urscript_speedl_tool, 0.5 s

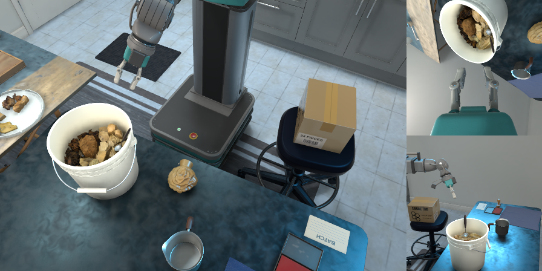R -199 542 579, -47 83 -29, 87 48 -5, 30. Camera 925, 1 80 60, 100 -1 0

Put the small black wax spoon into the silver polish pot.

speedl(in_tool([0.027, 0.048, 0.082, 0.01, 0.00, 0.00]), a=5)
rq_move(146)
